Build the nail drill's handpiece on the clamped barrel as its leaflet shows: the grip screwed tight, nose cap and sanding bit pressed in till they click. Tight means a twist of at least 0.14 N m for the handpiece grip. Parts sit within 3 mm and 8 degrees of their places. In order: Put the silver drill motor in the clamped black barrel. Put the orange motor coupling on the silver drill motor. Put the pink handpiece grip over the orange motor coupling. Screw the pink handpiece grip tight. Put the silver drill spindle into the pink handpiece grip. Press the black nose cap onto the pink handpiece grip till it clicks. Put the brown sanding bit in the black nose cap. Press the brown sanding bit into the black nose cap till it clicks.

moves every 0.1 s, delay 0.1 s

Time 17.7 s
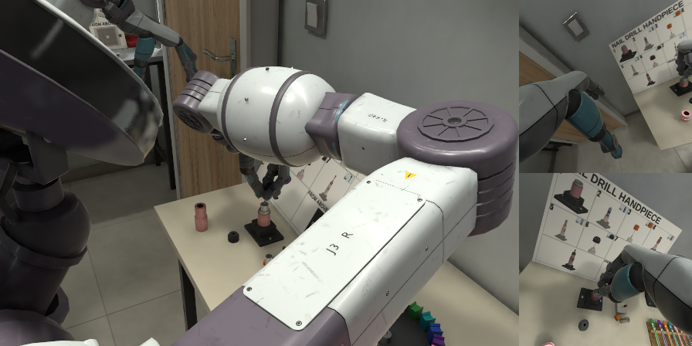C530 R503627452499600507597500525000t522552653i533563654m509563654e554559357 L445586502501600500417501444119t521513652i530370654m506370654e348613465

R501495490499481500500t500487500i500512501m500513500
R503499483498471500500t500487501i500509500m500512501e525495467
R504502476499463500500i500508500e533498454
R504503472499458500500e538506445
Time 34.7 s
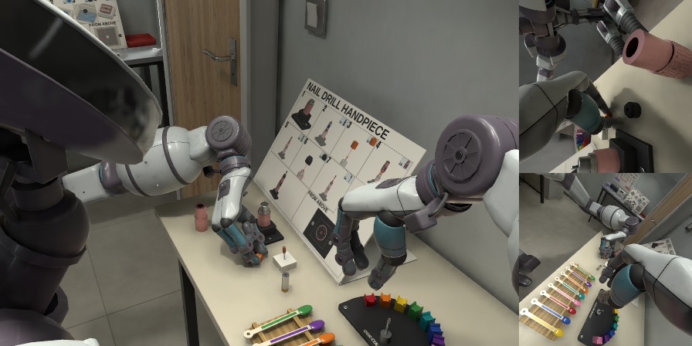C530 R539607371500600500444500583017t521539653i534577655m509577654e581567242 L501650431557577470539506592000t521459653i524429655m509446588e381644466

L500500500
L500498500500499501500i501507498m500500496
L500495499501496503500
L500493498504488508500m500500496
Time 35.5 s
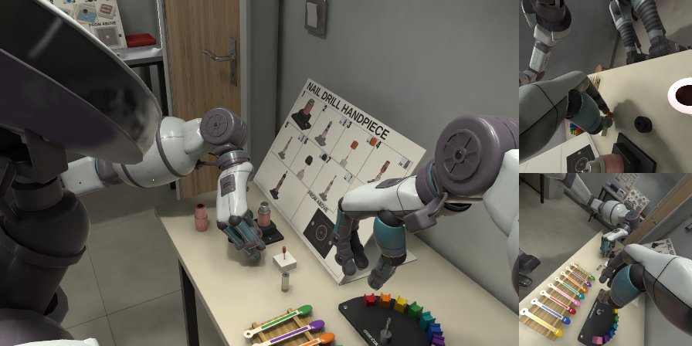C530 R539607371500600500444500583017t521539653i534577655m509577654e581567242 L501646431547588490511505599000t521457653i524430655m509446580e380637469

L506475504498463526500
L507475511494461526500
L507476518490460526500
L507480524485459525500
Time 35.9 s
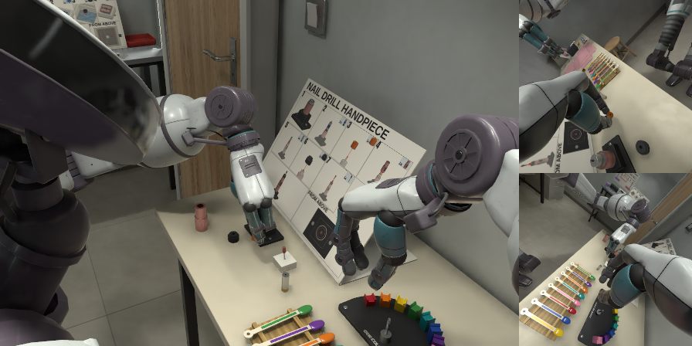C530 R539607371500600500444500583017t521539653i534577655m509577654e581567242 L502636433511599504457501590000t521457653i524430655m509444579e389629475

L507483528482458523500e496484506
L505486530479459519500
L503488532478460515500
L502491531477462511500
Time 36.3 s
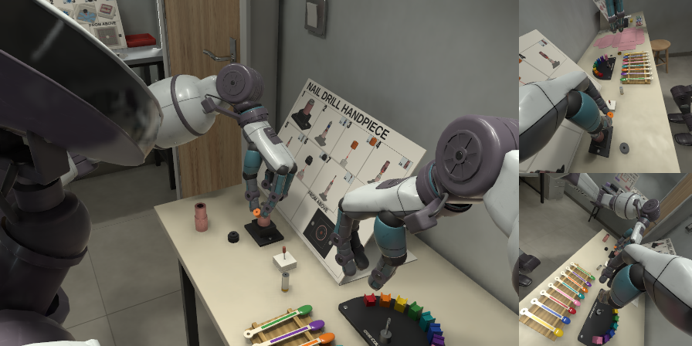C530 R539608371500600500444500583017t521539653i534577655m509577654e581567242 L503628443482595473413497548000t521457653i524430655m509444578e389622478

L501493529477464507500
L499499524478468503500
L498505518480472501500
L498509510485478500500
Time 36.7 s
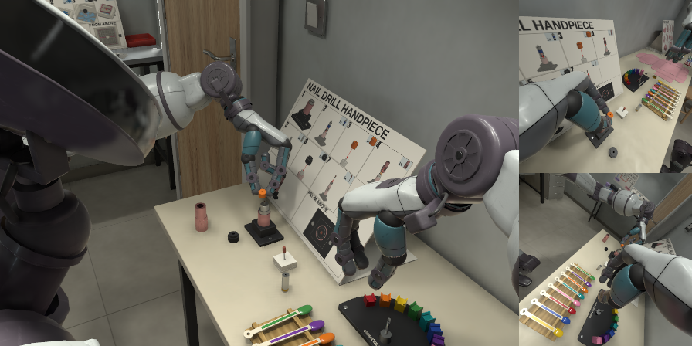C530 R539607371500600500444500583017t521539653i534577655m509577654e581567242 L504625454495576436400493499000t521457653i524430655m509444578e373617476

L498510503490484499500
L499509500495491498500
L499507499
hold
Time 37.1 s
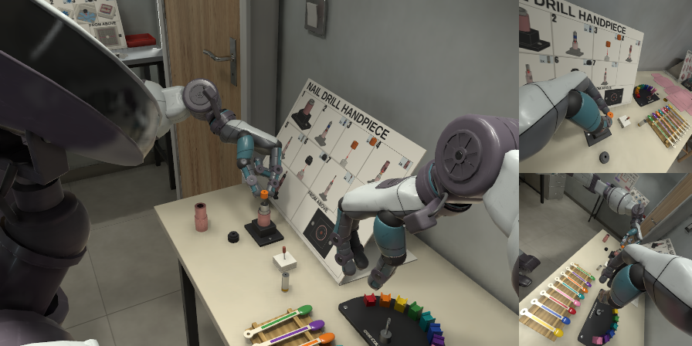C530 R539607371500600500444500583017t521539653i534577655m509577654e581567242 L504628456513565425403491476000t521457653i524430655m509444578e361610473

L500501500
hold
hold
L500502501e502497501
L501504501
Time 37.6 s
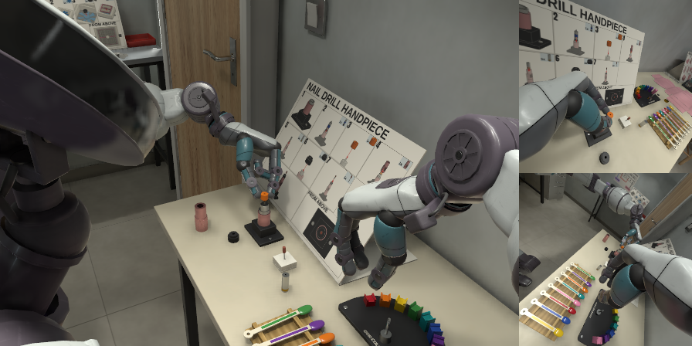C530 R539607371500600500444500583017t521539653i534577655m509577654e581567242 L504628456514564425403492476000t521457653i524430655m509444578e360610472

L501503501t502493498
L500502501
hold
hold
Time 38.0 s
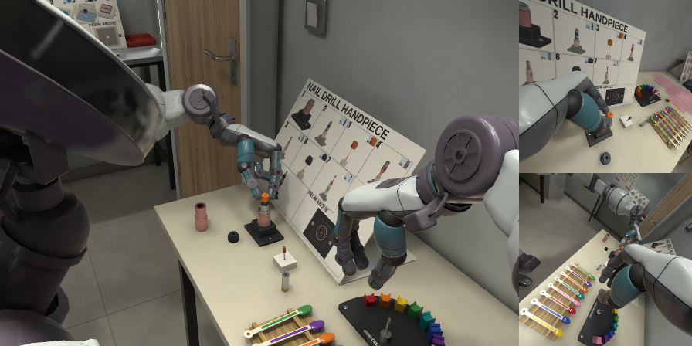C530 R539607371500600500444500583017t521539653i534577655m509577654e581567242 L505630457514564425403492476000t521457653i524430655m509444578e360609473

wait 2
L500501500
L500503500
L500505499
hold
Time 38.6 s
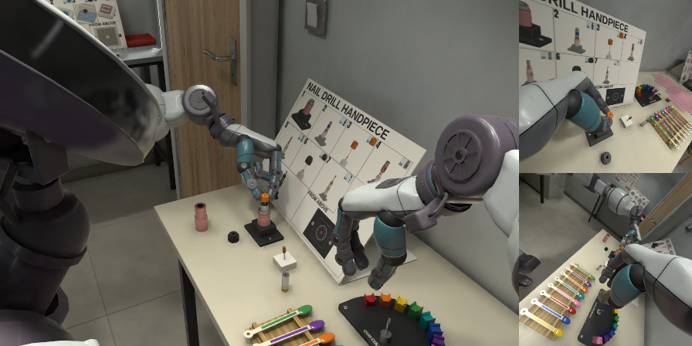C530 R539607371500600500444500583017t521539653i534577655m509577654e581567242 L505630457514565425403492476000t522457653i524430655m509444578e360610472

hold
hold
L500502500
L500504500t501495499i501505499
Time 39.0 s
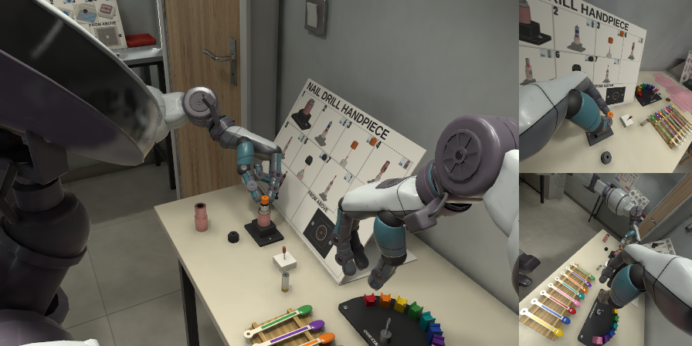C530 R539607371500600500444500583017t521539653i534577655m509577654e581567242 L505631457514564425403492476000t522457653i524430655m509444578e360610472

Lt500498500i500502500
Lt500501500i500500499
L500500500i500499500
Lt500501500
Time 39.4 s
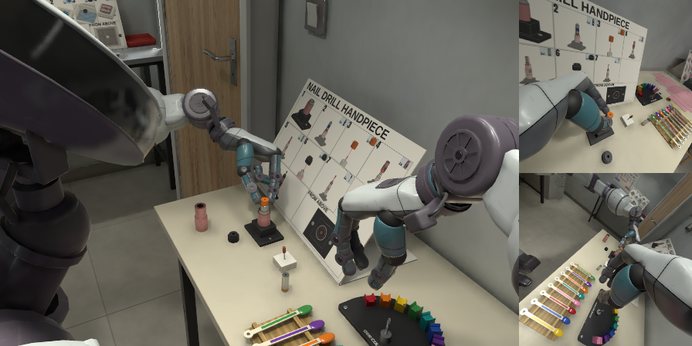C530 R539607371500600500444500583017t521539653i534577655m509577654e581567242 L505632457514564425403492476001t521458653i524429656m509444579e360610472

Li500499500
Lt500503500i499497500
Lt501507499i499492499m500502503
Lt500506500m500502505
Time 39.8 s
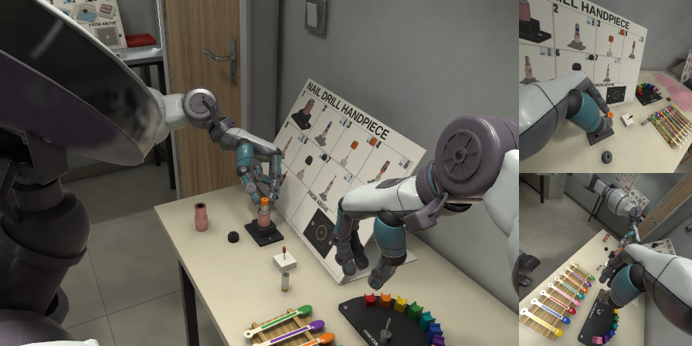C530 R539607371500600500444500583017t521539653i534577655m509577654e581567242 L505632457514565425403492476003t521459653i524428655m509444579e360610472

Lm500501510
Lt500500501m500499507
Lt500499500m500500504
Lm500500503
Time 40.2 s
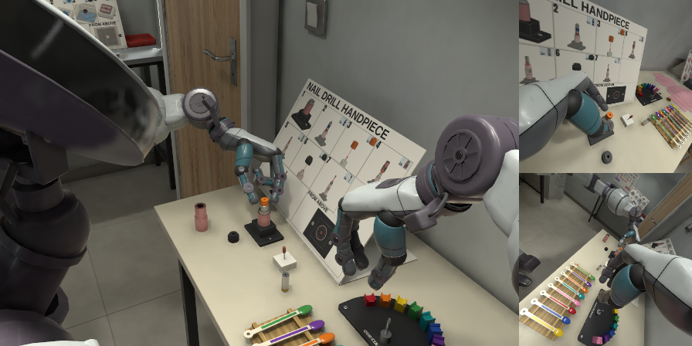C530 R539607371500600500444500583017t521539653i534577655m509577654e581567242 L505632457514565425403492476012t521465653i523420655m509446587e360610472

Lm500500503
hold
Lm500500503
hold
L500499500
L500492500
L500485500
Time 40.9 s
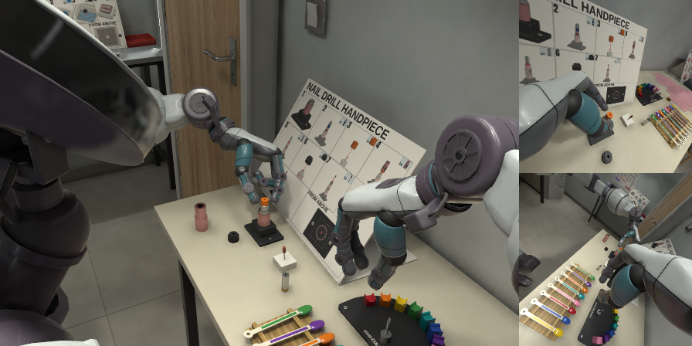C530 R539607371500600500444500583017t521539653i534577655m509577654e581567242 L505632457514564425403492476011t521464653i523420655m509446592e360610472

L500482500
L500483500
L500489501
hold
